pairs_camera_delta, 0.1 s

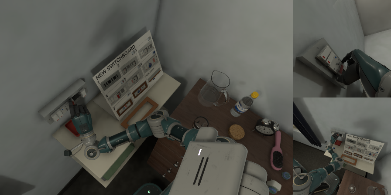R -327 31 882, -45 -79 41, 11 -51 -86, 26, tips 15 18 124, 16 73 126, 7 45 63, -10 43 56, -22 41 51. Base. Camera 1011, 11 -50 -86

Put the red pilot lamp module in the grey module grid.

position x=+11 y=+11 z=-4 rotation rx=-0.9 ry=+1.0 rz=-1.3 grip=+1 thumb thumb_x=-1 thumb_y=-1 thumb_z=+0 index index_x=+0 index_y=+2 index_z=+0 middle middle_x=+0 middle_y=+0 middle_z=+0 ring ring_x=+0 ring_y=+0 ring_z=+0 little little_x=+1 little_y=-1 little_z=+0 | base forward=+0 left=+0 turn_left=+0.0
